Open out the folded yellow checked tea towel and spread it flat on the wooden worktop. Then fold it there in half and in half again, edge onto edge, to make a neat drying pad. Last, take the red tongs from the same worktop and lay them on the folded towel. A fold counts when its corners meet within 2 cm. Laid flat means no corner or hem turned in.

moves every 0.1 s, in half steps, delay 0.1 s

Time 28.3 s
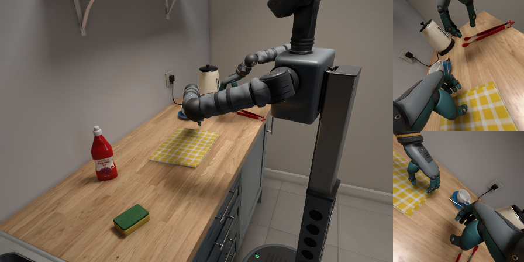C527 R538623586499600500408499540035t515522624i521572626m504572626r488573622l472575609e627566589 L500642556500600502483502402040t515480624i521425625m504426625r487425622l473423609e498589465

R507494504501506498500 L504502509
R501498498
L502500496502500501500
hold
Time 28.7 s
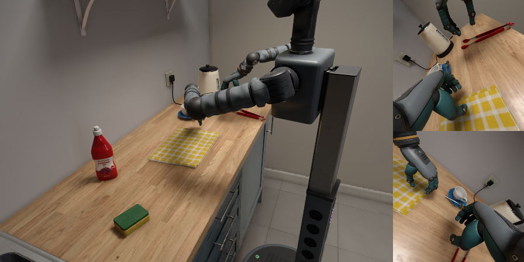C527 R539623587500600500409500542035t515522624i521572626m504572626r488573622l472575609e628566589 L500642558501600503481503402040t515480624i521425625m504426625r487425622l473423609e498590467

hold
L500498496
L500498496
R501498494
hold
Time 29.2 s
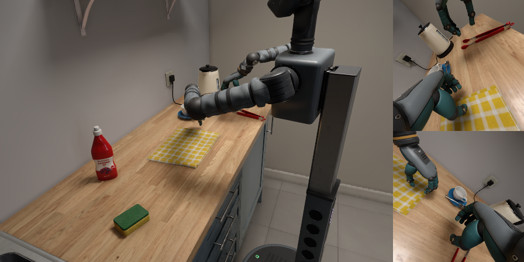C527 R539623587500600500409500542035t515522624i521572626m504572626r488573622l472575609e628566589 L500642558500600503481503402040t515480624i521425625m504426625r487425622l473423609e498590467

hold
hold
L500508496
L498518492500502500500
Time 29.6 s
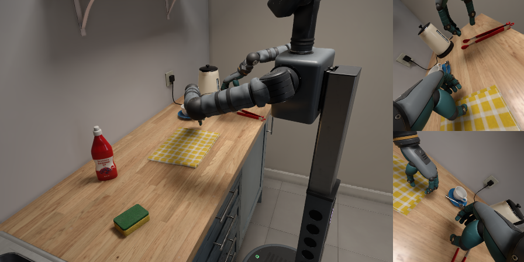C527 R539623587500600500409500542035t515522624i521572626m504572626r488573622l472575609e628566589 L500643558500600503481503402040t515480624i521425625m504426625r487425622l473423609e498590467

L497534489500506500500
L497542489500506500500
L499544490
L499540493
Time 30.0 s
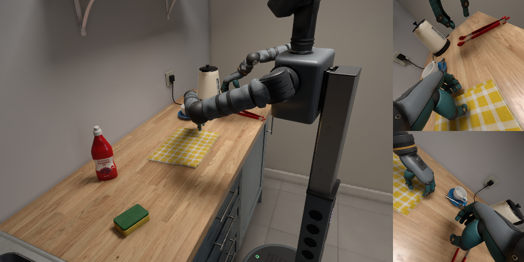C527 R539623587500600500409500542035t515522624i521572626m504572626r488573622l472575609e628566589 L499650556501600503478503403040t515480624i521425625m504426625r487425622l473423609e500593467

L501532494
L500522496
L500510496
L502504496
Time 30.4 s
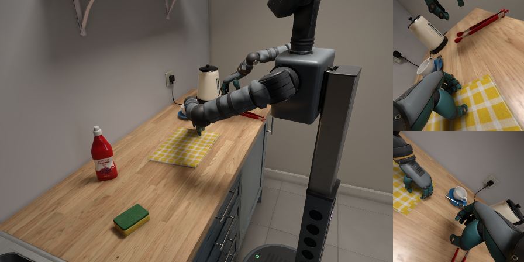C527 R539623587500600500409500542035t515522624i521572626m504572626r488573622l472575609e628566589 L499656556501600503478503403040t516481624i521425625m504426625r487425622l473423609e502596467

hold
Lt499500501
Lt500498501i500503500m500502501r500504500l500503500
Lt500496500i500505500m500504500r500506500l500506500
Lt500495500i500505500m500505500r500506500
